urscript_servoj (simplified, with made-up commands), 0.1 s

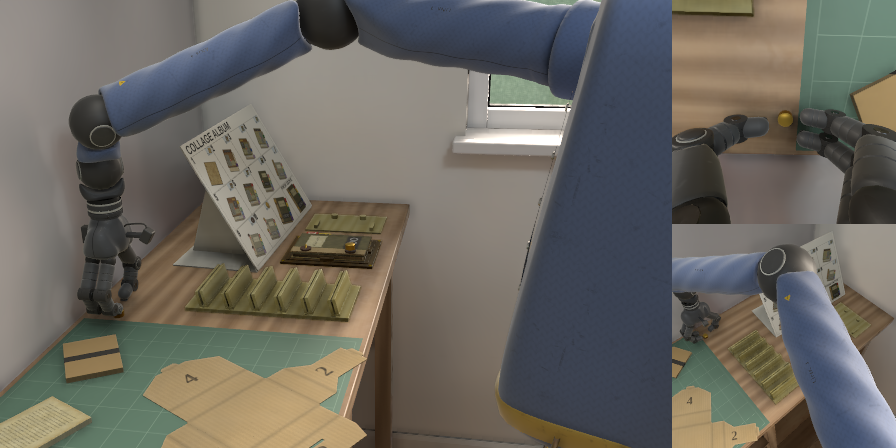R joints 98 6 -124 61 -63 22 39, 958 -12 21, 0 0 -100, -33 94 0, 34, tips 0 -29 159, 15 28 161, -15 27 161. Torso joints 671. Base. Camera -86 861 654, 51 -79 -35, -85 -53 -2
servoj([1.7160, 0.1013, -2.1680, 1.0719, -1.1071, 0.3875, 0.6838])
rq_move(197)
set_thumb([0.000, -0.029, 0.159])
set_index([0.015, 0.028, 0.161])
set_middle([-0.015, 0.027, 0.161])
set_torso([0.671])
set_base([0.000, 0.000, 0.0000])

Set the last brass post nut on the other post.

servoj([1.7108, 0.1041, -2.1669, 1.0791, -1.1006, 0.3720, 0.6895])
